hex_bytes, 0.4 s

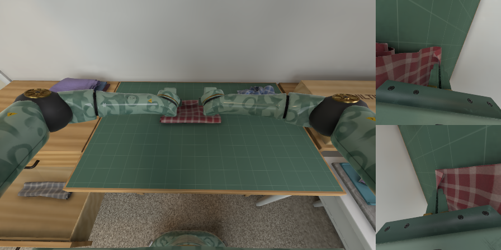R 89 449 505, 1 64 77, -1 77 -64, 2. L -69 451 502, 1 64 77, 1 -77 64, 2. Base. Head 0 52. Camera 1282, 0 78 62, 100 0 0

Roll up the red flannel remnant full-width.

7FF7ED7FF800800800F9080080D7FA800800800FCB800800800800800
